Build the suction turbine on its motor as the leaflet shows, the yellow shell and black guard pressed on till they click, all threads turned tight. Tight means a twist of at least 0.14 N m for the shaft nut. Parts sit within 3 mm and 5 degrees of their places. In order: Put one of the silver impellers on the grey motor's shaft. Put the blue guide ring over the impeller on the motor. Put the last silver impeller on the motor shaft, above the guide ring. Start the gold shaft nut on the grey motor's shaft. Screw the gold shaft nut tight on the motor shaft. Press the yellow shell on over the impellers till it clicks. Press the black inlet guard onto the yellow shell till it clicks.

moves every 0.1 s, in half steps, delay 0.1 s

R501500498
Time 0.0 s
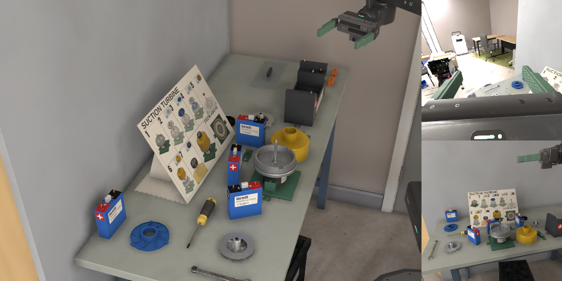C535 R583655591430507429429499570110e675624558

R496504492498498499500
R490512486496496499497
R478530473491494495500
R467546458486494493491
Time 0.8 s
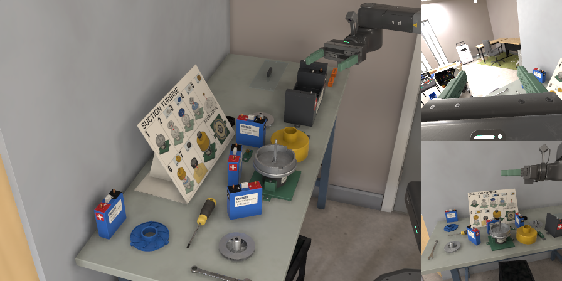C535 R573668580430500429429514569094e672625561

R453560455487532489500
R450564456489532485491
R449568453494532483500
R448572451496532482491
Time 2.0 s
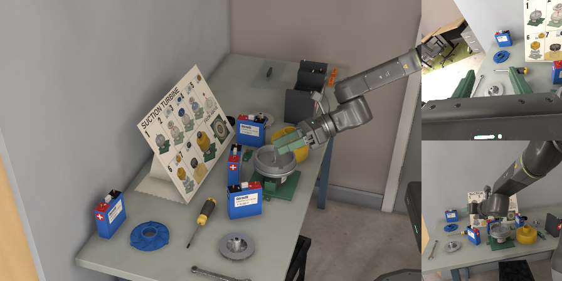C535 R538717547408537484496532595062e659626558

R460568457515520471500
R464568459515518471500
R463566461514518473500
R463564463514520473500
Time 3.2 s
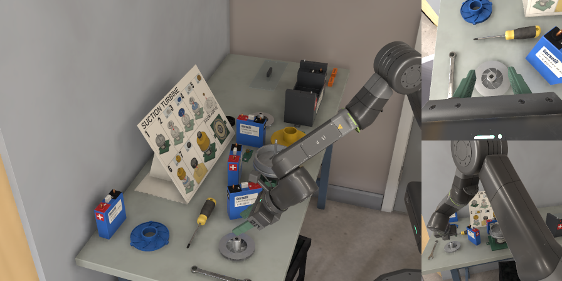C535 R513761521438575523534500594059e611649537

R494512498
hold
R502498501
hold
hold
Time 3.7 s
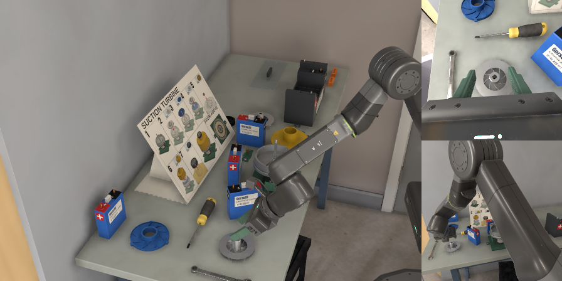C535 R511763520438575522534500594059e608652536

hold
hold
R504496501
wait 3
R501508503500500500497
R500520504
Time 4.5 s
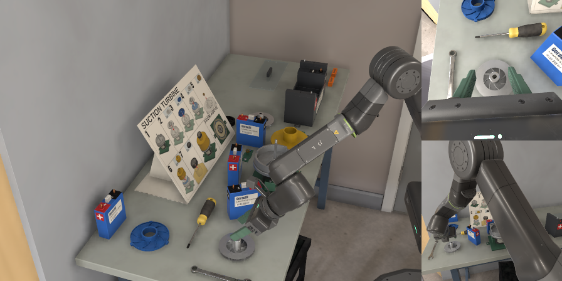C535 R512763520438575522534500594059e608652536

R498534506
R498542506
R498540506500500500489
R500530506
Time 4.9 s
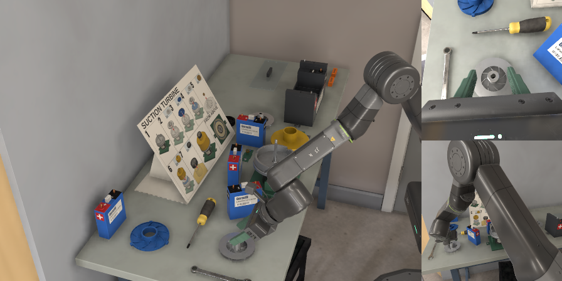C535 R511770521438575522534500594056e604655535

R500522504
R501514503
R502510501
R502506501500500500466
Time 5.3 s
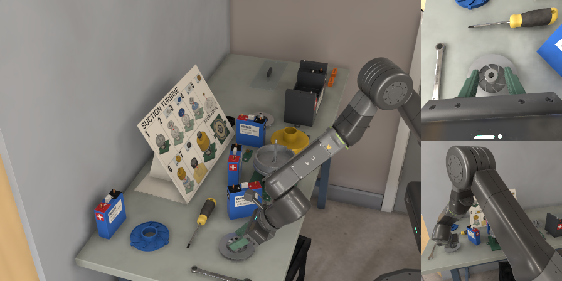C535 R510776522438575522534500594046e601658534

R502504501
R501502503
hold
hold
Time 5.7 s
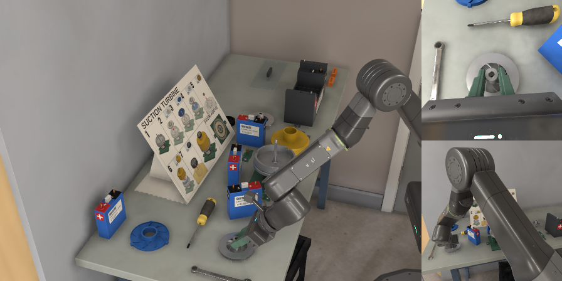C535 R510777522438575522534500594023e600659534

R506490500
R511474500
R519444501499502502500
R528422506499506502500
R532408516500512500500
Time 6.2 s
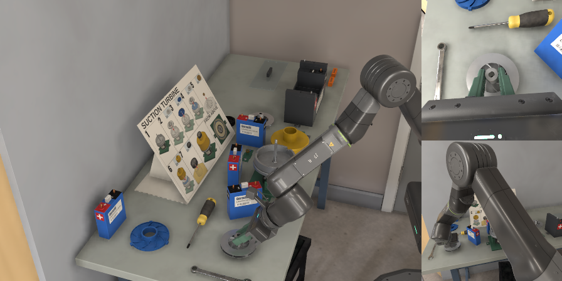C535 R512771522438575523534500594023e604655535

R536404530500520500500
R536408546500526500500
R538414557501530498500
R536422569501530498500
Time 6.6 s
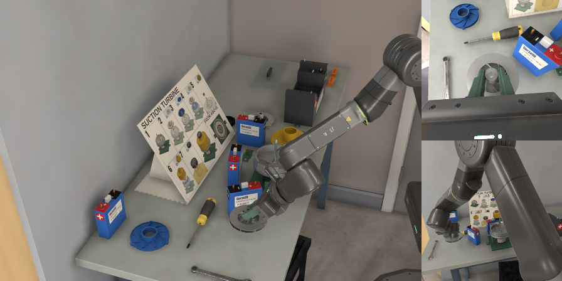C535 R519754526440575529544500590023e617644539

R534430581500530500500
R533442589500530500500
R533450596500530500500
R529458599502528501500
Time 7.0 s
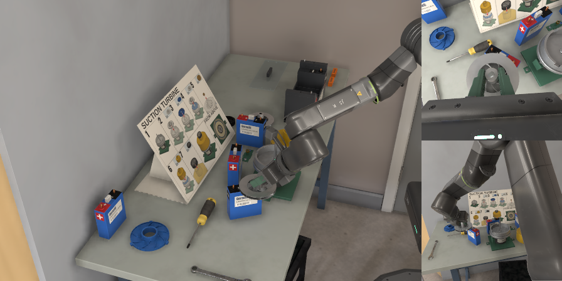C535 R527737544450575543565500576023e628637545

R528466596502526501500
R522476583500518500500
R515484568500510500500
R511488549502506501500
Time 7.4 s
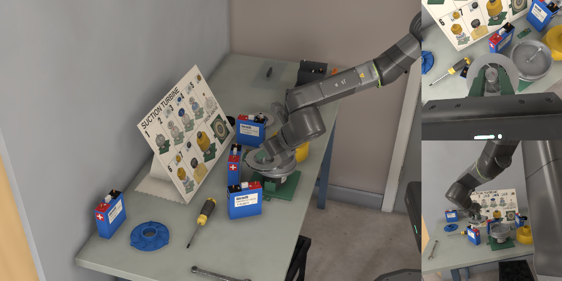C535 R532730564459575551577500563023e633634552

R508492531
R503496514
hold
hold
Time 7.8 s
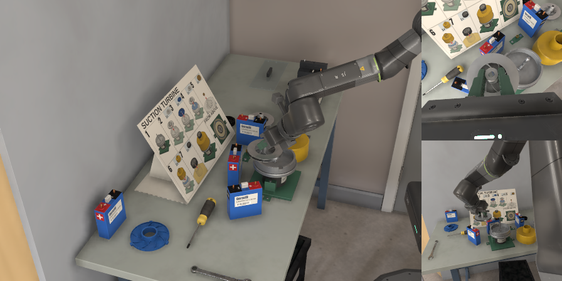C535 R534728572460575553579499561023e635633554

hold
hold
R507498509
R513498522
R522498543
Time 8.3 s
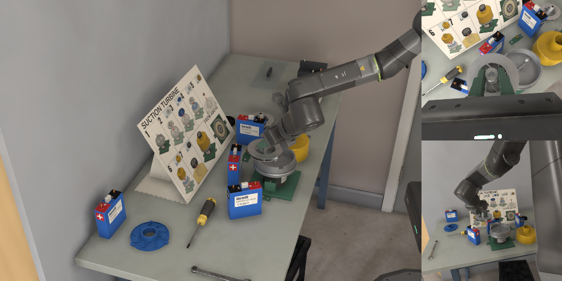C535 R534728573460575553579499561023e635633554

R531498559500502500500
R535500566
R533502566
R529504554500502500500
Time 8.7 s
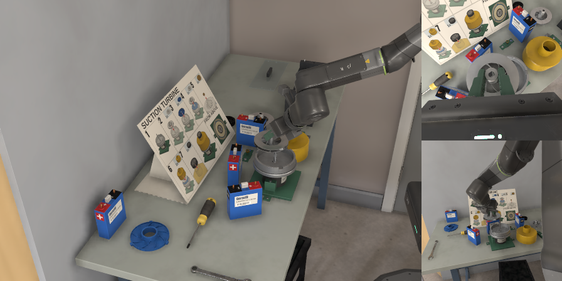C535 R539729584460575553580500561023e640631558

R523504541
R515506527
R512508519
R507508509
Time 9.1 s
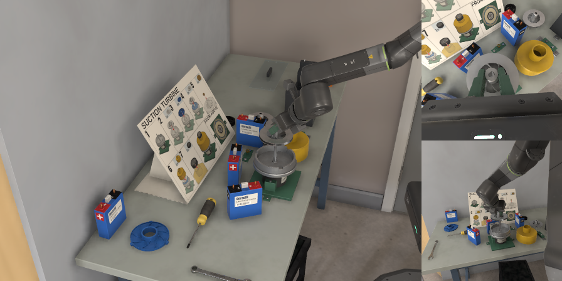C535 R544730594461575553580500560023e643630561

R503506503
R502504501
hold
hold
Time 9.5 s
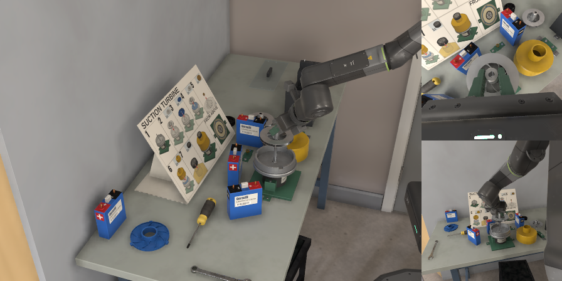C535 R545732595461575553580499560023e642630562

hold
hold
hold
R501498498
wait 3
R503500499
R503502499
R503504499
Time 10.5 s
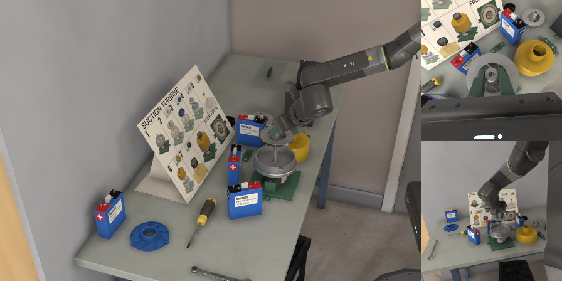C535 R545732595461575553580499560023e642630562

R503506499
R502508501
R502510501
R503510499
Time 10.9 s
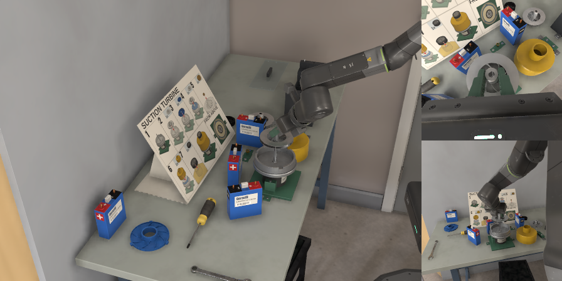C535 R545734595461575553580499560023e641631562

R503508499
R503508499
R503508499
R503508499
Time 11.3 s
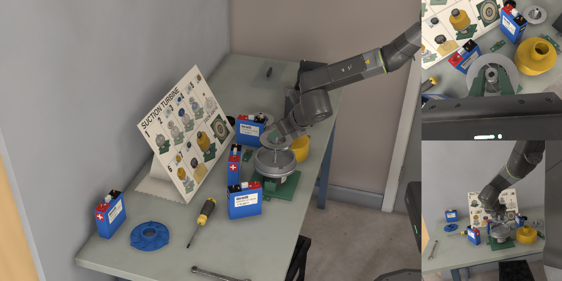C535 R545736595461575553580500560023e640631562

R503508499
R503508499
R503508499
R503506499
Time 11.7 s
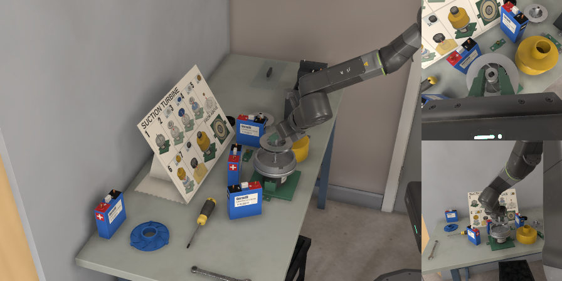C535 R544738595460575553580500560023e638632562

hold
hold
hold
R504514500
R504530500
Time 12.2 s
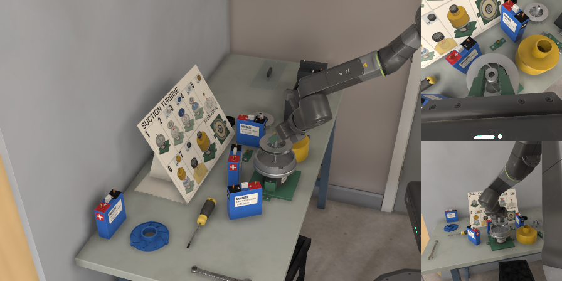C535 R544739594461575553580500560023e638632562

R503542499
R503544499
R503540499
R503530499
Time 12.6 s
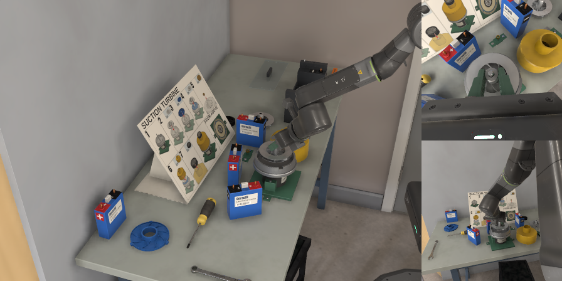C535 R544747595461575553580499560023e632634563

R503522499
R503516499
R503512499
R503506499500500500523
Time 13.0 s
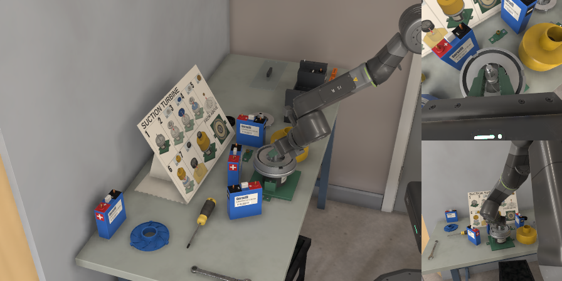C535 R544753595460575553580500560023e628636563

hold
hold
hold
hold
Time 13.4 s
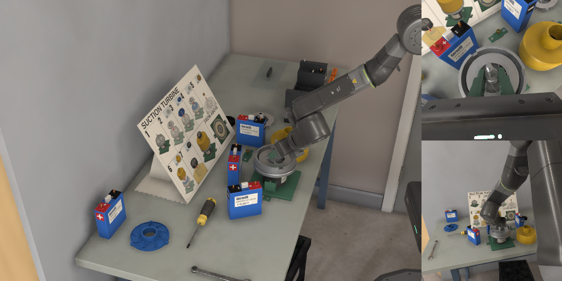C535 R545754594461575553580499560031e627637563

R502500501
hold
hold
hold
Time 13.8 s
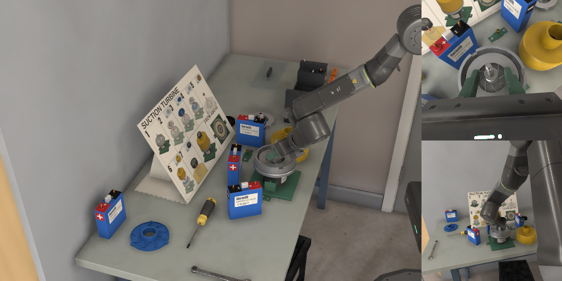C535 R545754595461575553580499560046e627637563

R504484495
R506468489
R509442482
R510422474500500500504
R503408465500496500500
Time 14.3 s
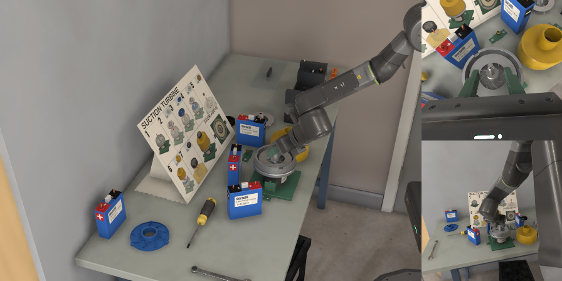C535 R545748592461575553580499560046e633634562

R492406454499492502511
R472412445501488503500
R455426438503486503516
R435450435503482503500
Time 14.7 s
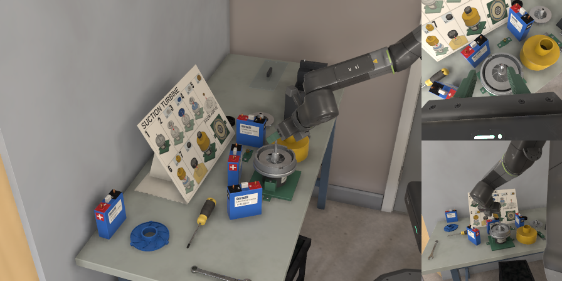C535 R543728583457574551577500564057e645629558

R420472434502480505508
R411496437502480505500
R407512440502480505507
R408524444502480505500
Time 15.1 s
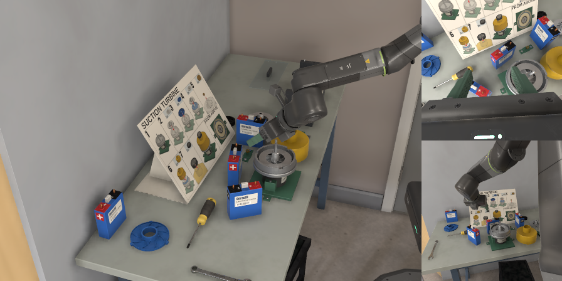C535 R527721569448572546567501574071e637632555

R411532447502480505504
R411540452502480505500
R411544454502480505500
R411548458502480505500
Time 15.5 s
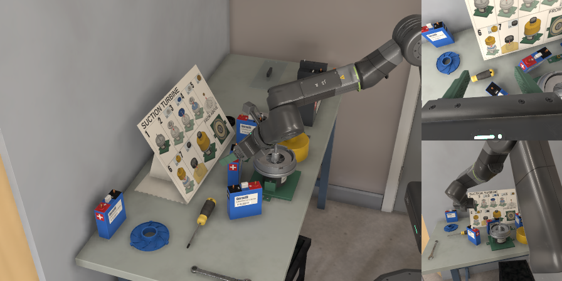C535 R509727558441570540557501582082e621640552

R415550459502480505500
R415554459502480505500
R416556462502480505500
R417560465502480505500
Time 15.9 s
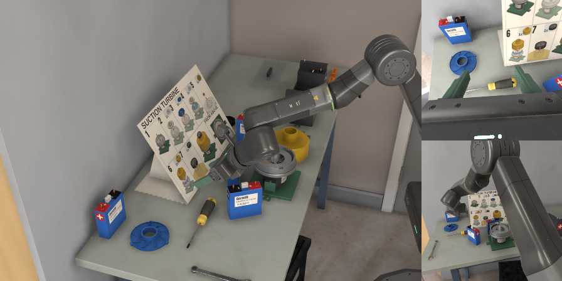C535 R489738549434567533545500590082e605652549

R418560467502480507500
R418562467500482506500
R419564470500484504500
R424566474501488503500
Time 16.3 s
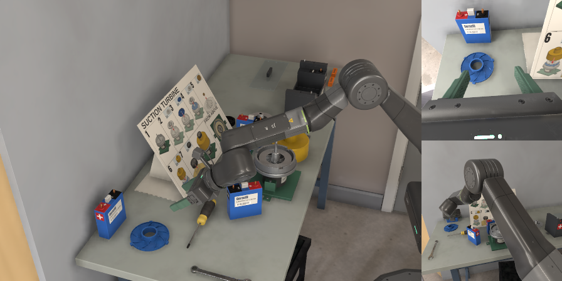C535 R469753540427565523530500595082e591668547

R429566478501492503500
R442556483501494503500
R457546488
R474530496
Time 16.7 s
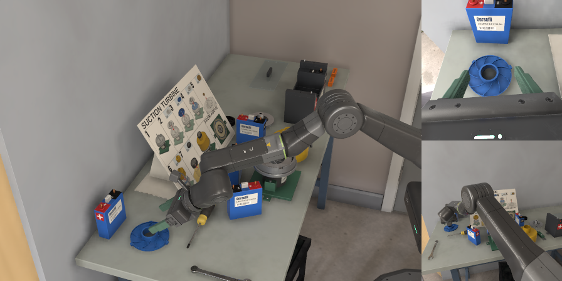C535 R453767534425564518523499597082e579688546

R485520499
R495508502
hold
hold
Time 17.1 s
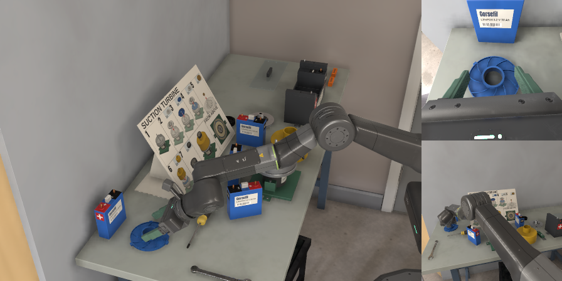C535 R449772533425563518523499597082e576695545

hold
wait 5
R501506503500500500492
R499514504499500502487
R497518503
